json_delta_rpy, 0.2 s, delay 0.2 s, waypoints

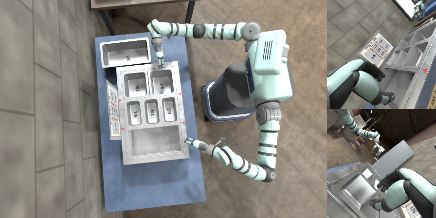R 638 -132 222, 3 52 -86, -2 86 52, 27, tips 13 19 104, 18 59 106, 3 60 105. L 521 334 262, 34 -16 -93, -84 40 -38, 38, tips 13 -14 104, 18 -64 105, 3 -64 105. Base. Camera 665 294 1349, -1 -14 -99, -99 11 0

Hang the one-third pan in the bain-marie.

{"right": {"position": {"x": 0.0, "y": 0.0, "z": 10.0}, "grip": 0.35, "thumb": {"thumb_x": -0.1, "thumb_y": -1.0, "thumb_z": 0.7}, "index": {"index_x": 0.6, "index_y": -0.2, "index_z": -1.1}, "middle": {"middle_x": -0.2, "middle_y": -0.2, "middle_z": 0.0}}, "left": {"position": {"x": 0.4, "y": -0.4, "z": -0.1}, "rotation": {"roll": 0.1, "pitch": -0.1, "yaw": -0.6}, "thumb": {"thumb_x": 0.1, "thumb_y": 0.2, "thumb_z": 0.0}, "index": {"index_x": 0.0, "index_y": -0.1, "index_z": 0.0}, "middle": {"middle_x": 0.0, "middle_y": -0.1, "middle_z": 0.0}}, "base": {"forward": 0.1, "left": -0.4, "turn_left": 0.0}}
